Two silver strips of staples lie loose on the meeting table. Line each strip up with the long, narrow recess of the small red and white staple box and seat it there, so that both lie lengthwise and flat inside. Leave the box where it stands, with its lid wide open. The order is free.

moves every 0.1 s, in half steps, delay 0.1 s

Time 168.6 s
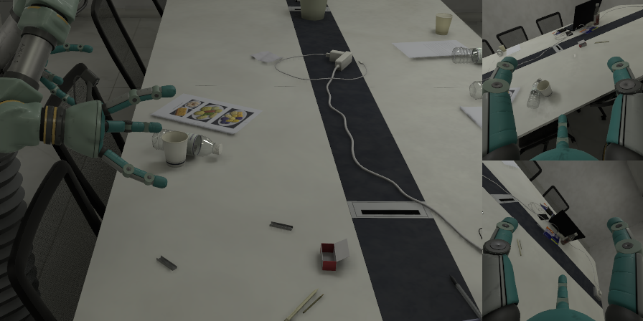C528 R472619492597516519523469408142t500418647i571541647m429541647e426567534 L400653638593527474481474405142t500582647i571459647m429459647e303681687

R498498499 L498498499
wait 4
R496496501
hold
hold
hold
Rt500501500i499500500m501500500
R501500506495494503500t500509500i492496500m508496500
R506502517489488507500t500512500i490494500m510494500
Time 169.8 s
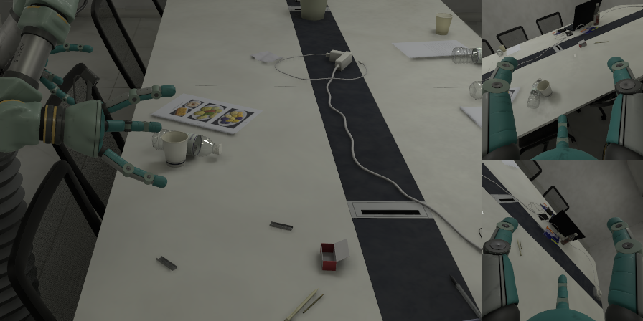C528 R471619493597516519523469408142t500419647i570541647m430541647e426567535 L400653638593527474481474405142t500582647i571459647m429459647e303681687

R512506532480480513500t500511500i491494500m509494500
R516510543473472517500t500508499i491495499m509495499
R519514553468466520500t500506500i491495500m509495500
R518518557464462521500t500505500i491495500m509495500
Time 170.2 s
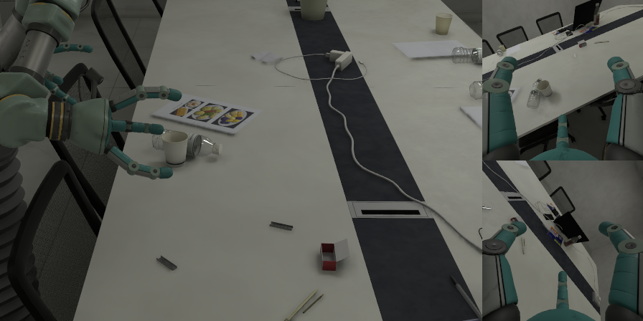C528 R474621498593524527535462414117t500433647i557533647m443533647e427568539 L400653638593527474481474405142t500582647i571459647m429459647e303681687

R516522560462460521500t500506500i490494500m510494500
R514524558462458521500t500507500i490494500m510494500
R511526557462458521500t500508500i490494500m510494500
R509528555461456519500t500508500i490494499m510494499
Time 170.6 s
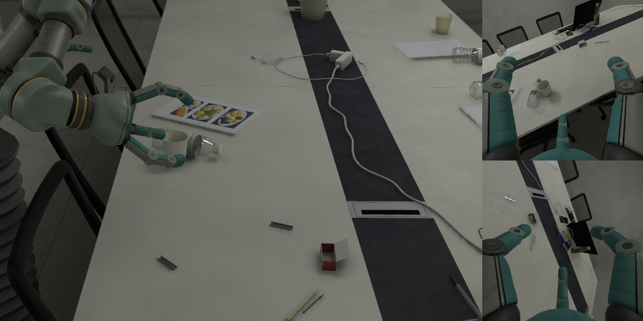C528 R476625507582541539556452433094t500440647i546527647m454527647e428570547 L400653639593527474481474405142t500582647i571459647m429459647e303681687

R507530554459456518500t500508500i490494495m510494495
R506532552459454518500t500508500i490494491m510494491
R506534550459454516500t500508500i489493487m511493487
R505536548461454516500t500511495i490494490m510494490
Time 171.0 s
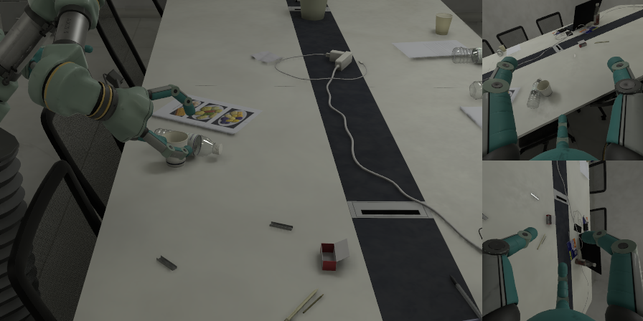C528 R477631516567558546574447459068t500450647i533519640m467519640e429572554 L400653638593527474481474405142t500582647i571459647m429459647e303681687

R503538547460454514500t500512491i491495494m509495494
R502540545460452514500t500512488i491495498m509495498
R504542542460450514500t500513490i495497499m505497499e505526546
R505544540460450512500t500510494i496498500m504498500
